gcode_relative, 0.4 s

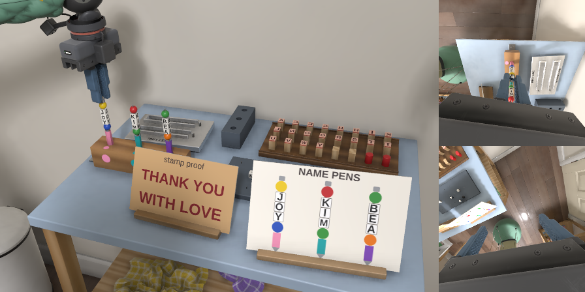R 718 -254 328, 0 0 -100, 0 -100 0, 110. L 712 455 167, 0 0 -100, 100 1 0, 12. Camera 154 -184 553, 71 46 -54, 52 -85 -3

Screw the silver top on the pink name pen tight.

T2 G91 G1 X0.5 Y-0.7 Z0.2 A-0.2 B0.1 C-46.6 S9.7
